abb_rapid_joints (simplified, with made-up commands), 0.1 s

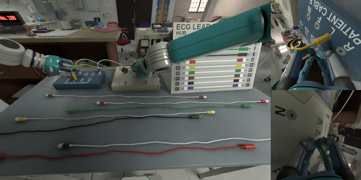R joints 68 26 -92 82 16 -47 135, 578 -29 907, 72 28 -64, 67 -53 52, 1, tips 0 -2 120, 12 0 122, 0 13 122, -6 0 122. L joints 50 54 -69 64 133 -30 -34, 605 297 907, 49 -60 -63, -77 3 -63, 3, tips 0 5 122, 14 0 121, 0 -11 121, -3 0 121. Torso joints 548. Base. Head -2 41. Camera 158 -4 1150, 75 -3 -66, -4 -100 0
T_ROB_R: MoveAbsJ [68.2,25.6,-92.1,82.3,15.7,-46.9,135.4], v10, fine, tool0;
T_ROB_R: g_MoveTo 0.9;
T_ROB_R: Set_thumb [0.0,-1.7,119.8];
T_ROB_R: Set_index [12.3,0.0,121.6];
T_ROB_R: Set_middle [0.0,12.6,121.7];
T_ROB_R: Set_ring [-5.9,0.0,122.1];
T_ROB_L: MoveAbsJ [49.8,53.9,-68.7,64.4,132.8,-29.8,-34.0], v10, fine, tool0;
T_ROB_L: g_MoveTo 2.7;
T_ROB_L: Set_thumb [0.0,5.3,121.6];
T_ROB_L: Set_index [13.7,0.0,121.3];
T_ROB_L: Set_middle [0.0,-10.8,121.4];
T_ROB_L: Set_ring [-2.9,0.0,120.7];
Set_torso [548.4];
Set_base [0.0,0.0,0.0];
Set_head [-2.4,41.4];

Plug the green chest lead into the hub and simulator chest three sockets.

T_ROB_R: MoveAbsJ [67.3,24.6,-92.3,80.4,15.5,-45.8,135.2], v100, fine, tool0;
T_ROB_R: g_MoveTo 0.0;
T_ROB_R: Set_thumb [0.0,21.0,99.9];
T_ROB_R: Set_index [-22.7,0.0,88.7];
T_ROB_R: Set_middle [0.0,-23.4,88.7];
T_ROB_R: Set_ring [30.1,0.0,84.2];
T_ROB_L: MoveAbsJ [49.0,52.2,-68.2,61.9,132.8,-30.8,-35.4], v150, fine, tool0;
T_ROB_L: g_MoveTo 0.0;
T_ROB_L: Set_thumb [0.0,-20.7,99.6];
T_ROB_L: Set_index [-21.4,0.0,90.3];
T_ROB_L: Set_middle [0.0,23.7,88.6];
T_ROB_L: Set_ring [30.4,0.0,85.2];
Set_head [-2.3,41.3];
